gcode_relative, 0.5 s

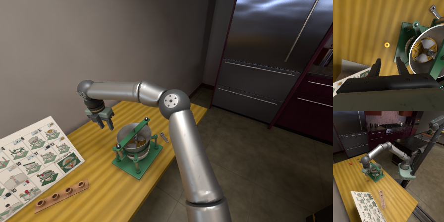R 591 282 191, 6 -6 -100, -49 -87 3, 43. Base. Camera 16 128 702, 75 -21 -62, -26 -96 0

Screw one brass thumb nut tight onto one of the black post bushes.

G91 G1 X23.0 Y-7.4 Z-114.8 A3.0 B3.2 C4.4 S43.3
